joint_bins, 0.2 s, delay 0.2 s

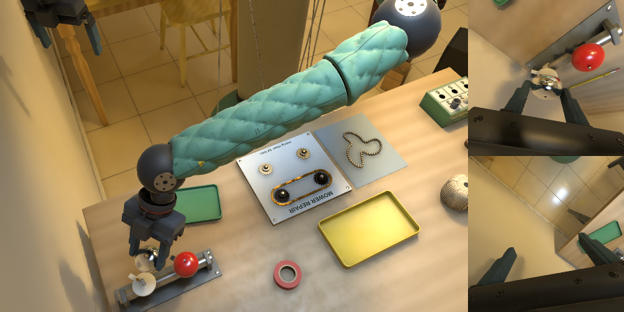R joints 45 59 -36 122 -103 111 -130, 644 -364 320, 0 0 -100, 0 100 0, 110. L joints 79 11 -99 65 62 -54 49, 1005 -106 125, 47 -14 -87, 29 96 0, 53. Torso joints 803. Camera 1254 123 886, -56 -12 -82, -20 98 0

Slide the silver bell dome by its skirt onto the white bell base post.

128 128 128 128 128 128 128 255 124 124 129 120 128 131 124 101 128
